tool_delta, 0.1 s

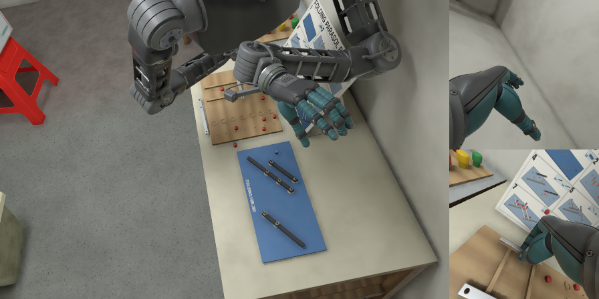R 33 1015 1037, 0 100 0, 98 0 19, 0, tips 15 38 125, 16 59 126, 7 44 74, -10 40 66. L 113 543 391, 47 55 -69, -31 84 45, 96, tips 15 12 123, 21 -106 124, 4 -106 125, -13 -107 122. Base. Camera 1048, -9 82 57, 99 11 0

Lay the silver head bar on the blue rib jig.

R500500500500500500501t500503499i500498499m500500499r500500500 L500500500 B500500500
